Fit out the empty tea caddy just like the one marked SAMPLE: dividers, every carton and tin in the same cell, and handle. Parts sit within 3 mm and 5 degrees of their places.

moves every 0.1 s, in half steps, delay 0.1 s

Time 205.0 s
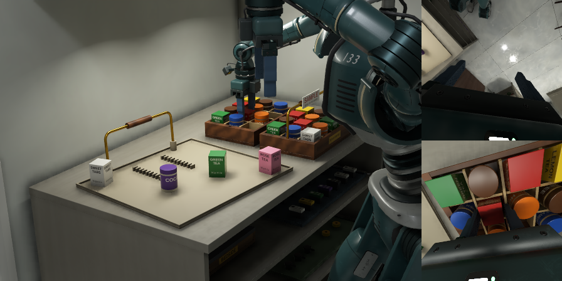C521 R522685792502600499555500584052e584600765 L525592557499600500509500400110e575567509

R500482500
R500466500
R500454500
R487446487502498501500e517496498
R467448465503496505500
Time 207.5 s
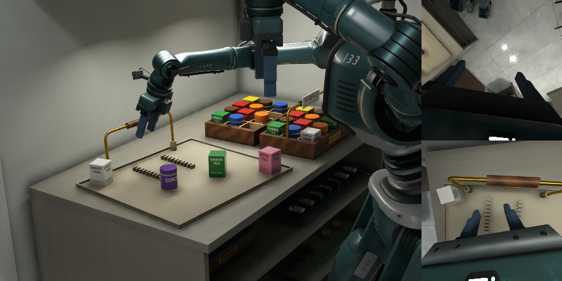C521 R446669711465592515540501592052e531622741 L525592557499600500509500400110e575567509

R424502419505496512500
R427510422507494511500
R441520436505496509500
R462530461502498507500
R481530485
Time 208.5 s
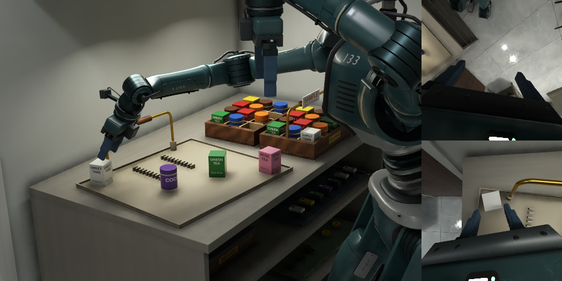C521 R425675688454587518537500593052e516625716 L525592557499600500509500400110e575567509

R495508503500500500509
R486516507
R484522507
R485522509502500501500
R486526507
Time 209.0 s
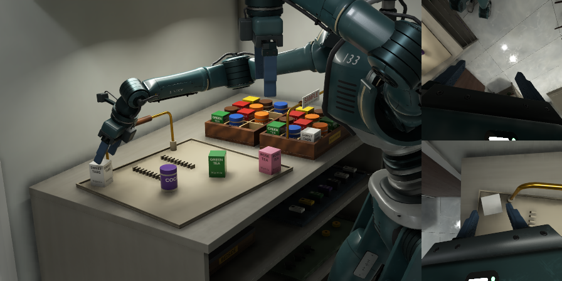C521 R423678690454587518537500593061e515626714 L525592557499600500509500400110e575567509

R484532507
R485530506
R488522505
R492512504
R497504500
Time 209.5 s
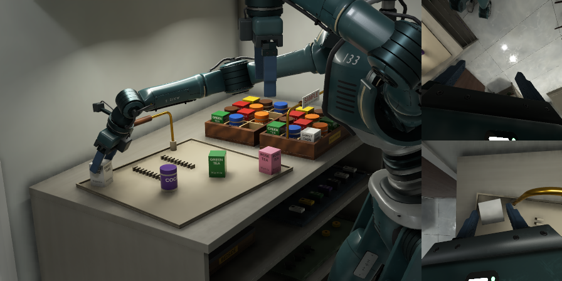C521 R419685691454587519537499593061e514628709 L525592557499600500509500400110e575567509

hold
hold
R500500500500500500460
R500500500500500500460
R500500500500500500460
R500500500500500500460
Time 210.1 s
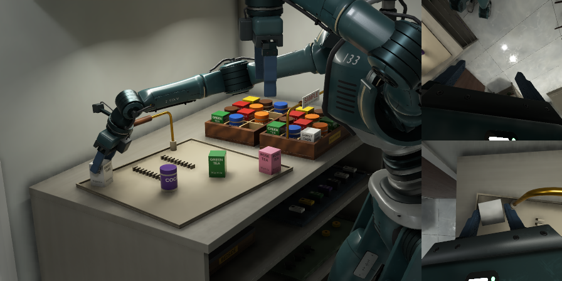C521 R419685691454587519537500593048e514628709 L525592557499600500509500400110e575567509

R500500500500500500490
R500500500500500500490
R500498500500500500490
R500488500500500500490
R500474500
R500460500
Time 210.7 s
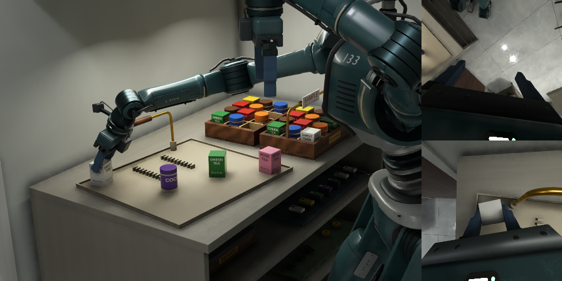C521 R419684691454587519536499593043e514628709 L525592557499600500509500400110e575567509

R500450500
R498438499
R498428499
R500418500
R503410503
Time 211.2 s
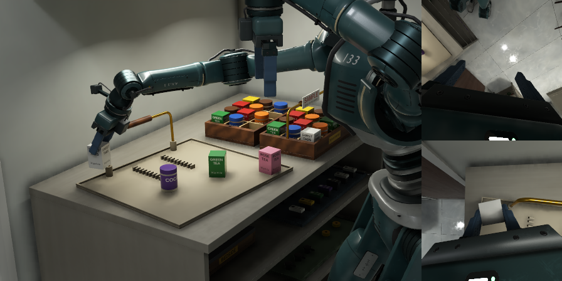C521 R419670691454587519537500593043e513622712 L525592557499600500509500400110e575567509

R512408510498502499500
R529414521498504499500
R554438542500506500500
R575466557
R586486565500504500500
